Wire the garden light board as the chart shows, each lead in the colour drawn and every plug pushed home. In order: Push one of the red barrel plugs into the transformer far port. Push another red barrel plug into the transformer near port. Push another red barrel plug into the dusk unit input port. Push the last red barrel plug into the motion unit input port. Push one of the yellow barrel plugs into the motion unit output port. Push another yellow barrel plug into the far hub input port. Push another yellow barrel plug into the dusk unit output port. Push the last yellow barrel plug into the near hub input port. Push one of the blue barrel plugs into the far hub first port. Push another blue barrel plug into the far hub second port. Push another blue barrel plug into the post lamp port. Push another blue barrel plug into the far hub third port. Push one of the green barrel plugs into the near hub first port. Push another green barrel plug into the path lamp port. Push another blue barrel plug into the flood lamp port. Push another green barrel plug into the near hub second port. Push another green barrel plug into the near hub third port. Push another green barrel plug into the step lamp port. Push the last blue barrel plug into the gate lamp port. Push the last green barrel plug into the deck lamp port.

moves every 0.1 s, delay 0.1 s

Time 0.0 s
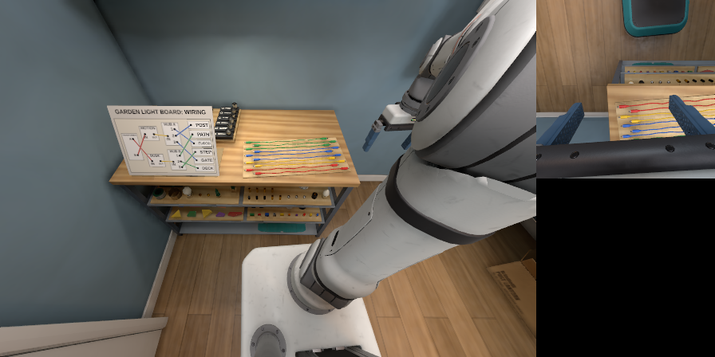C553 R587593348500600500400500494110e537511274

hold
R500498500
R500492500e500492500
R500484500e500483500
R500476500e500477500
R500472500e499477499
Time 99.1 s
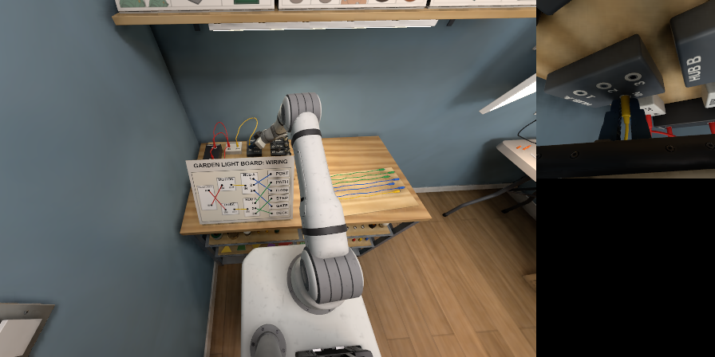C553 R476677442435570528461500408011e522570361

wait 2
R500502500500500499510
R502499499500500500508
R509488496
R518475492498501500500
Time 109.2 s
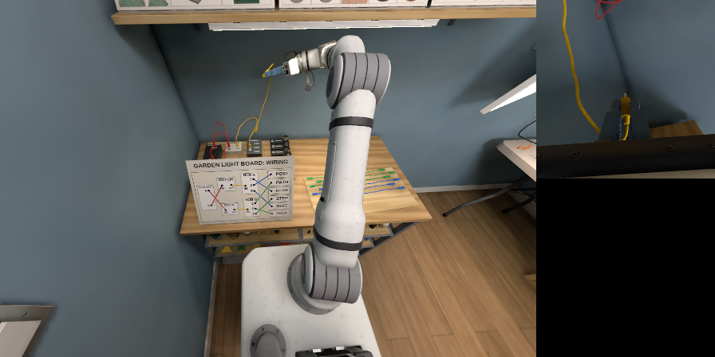C553 R499580443407533515476478405011e542544344

R500503518
R501502511
R501500505500500500500
hold
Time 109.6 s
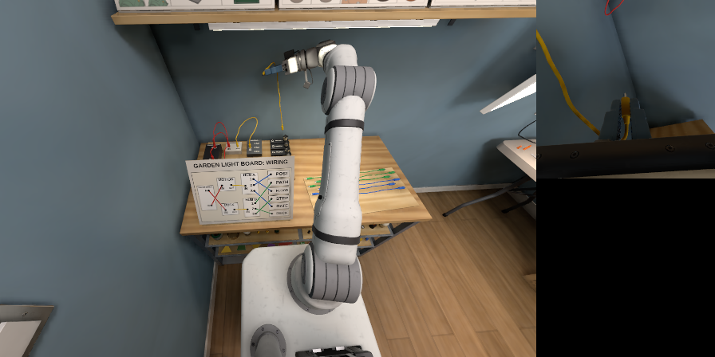C553 R500581449407533515477478405011e543549348

hold
R500500500
hold
hold
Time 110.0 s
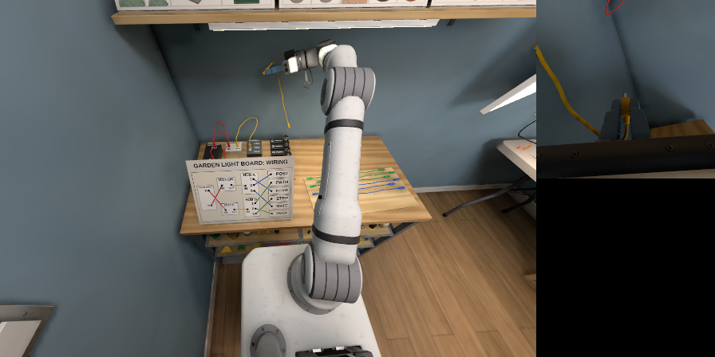C553 R500581449407533515477478405011e543550349

hold
hold
hold
hold
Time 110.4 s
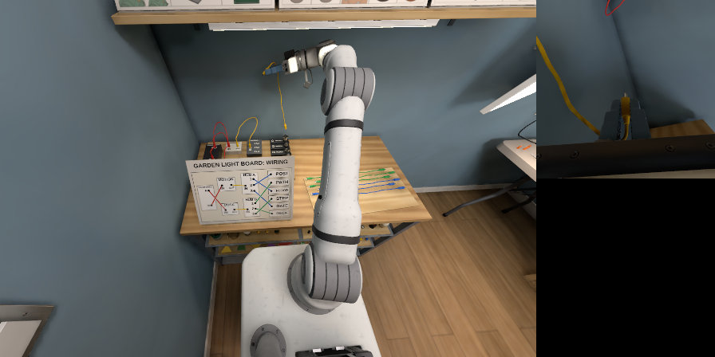C553 R500581449407533515477478405011e543550349

hold
hold
hold
hold
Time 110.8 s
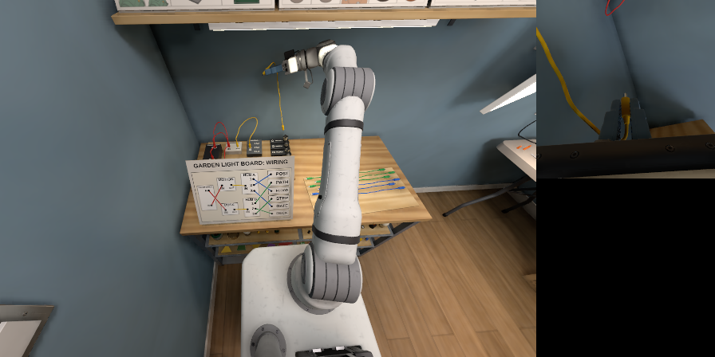C553 R500581449407533515477478405011e543550349

hold
hold
hold
hold
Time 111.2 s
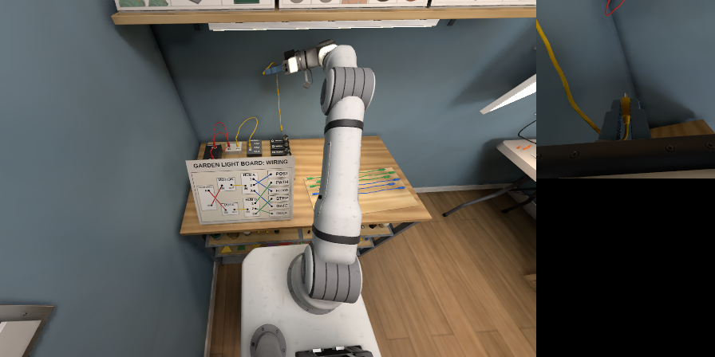C553 R500581449407533515477478405011e543550349

hold
hold
hold
hold
